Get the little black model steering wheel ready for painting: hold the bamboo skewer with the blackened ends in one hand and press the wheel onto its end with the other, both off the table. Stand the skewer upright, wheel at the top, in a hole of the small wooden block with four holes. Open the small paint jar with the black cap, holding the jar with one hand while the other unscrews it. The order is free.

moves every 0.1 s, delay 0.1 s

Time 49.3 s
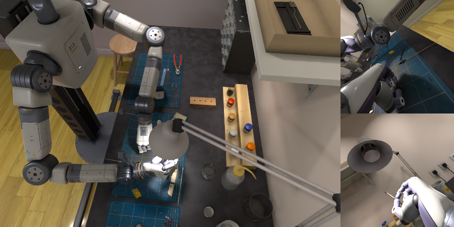C556 R507688329579495561552452429000t518538606i519551608m507545563r490542556l478542551e377698317 L468735357500600493501507600007t517472607i518443608m506457574r490460566l479461559e482661462

Ll500500498
hold
hold
L500498500
L500496500e500504504
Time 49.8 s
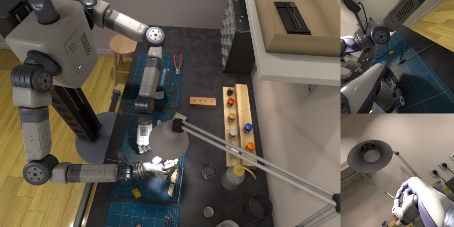C556 R507688329579495561552452429000t518538606i519551608m507545563r490542556l478542551e377698317 L468735357500600493501507600006t517471606i518442608m506457571r490460563l479461557e482661462

L500492500e500506504
L500491500e500505504
L500493500
hold
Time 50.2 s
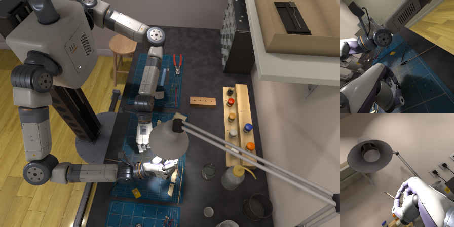C556 R507688329579495561552452429000t518538606i519551608m507545563r490542556l478542551e377698317 L468732357500600493501507600006t517471606i518442608m506457571r490460563l479461557e482663463

hold
Rt500506497i501494495r500501500
Lt500498499i501503498
L502496503t500497499i501505497m500500498r500499499l500499499
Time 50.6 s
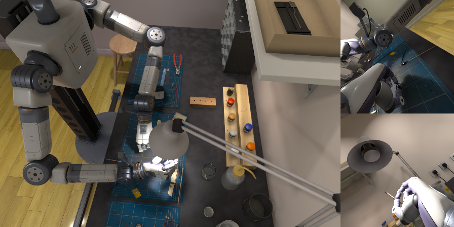C556 R507688329579495561552452429000t518538606i519551608m507545563r490543556l478542551e377698317 L468731357500600493501507600006t517471606i518442608m506457571r490460563l479461557e482663463

L503492506499499500500r500499498l500499498
L506485512498499499500m500500497
L509479517497499498500t500497498r500499498
L513472521496499498500
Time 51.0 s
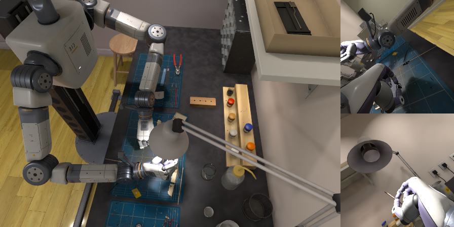C556 R507688329579494561552452429000t518538606i519552607m507545563r490543556l478542551e377698317 L470727361501600491500509600006t518470607i518442608m506457568r490459561l478460555e483662467

R500500501 L516467523495498497500m500499499
R500500504 L520463522493498497500
R501501510 L522462520493497497500
R501503519500501500500 L525461517493497496500e505481530
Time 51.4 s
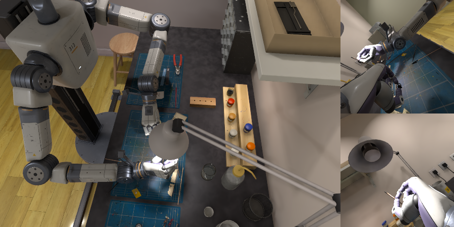C556 R507688330579495561552452429000t518538606i519552607m507545563r490543556l478542551e377698318 L478713370506598483498518598006t518470607i518442608m506456567r490458560l478460555e487656481

R501505528500502500500 L526461514492497496500e503482526
R501506536501503499500 L527461513491497496500e502482527
R501506542501503499500 L527461513492497496500e501483525
R501508546501503499500 L528460513492497495500
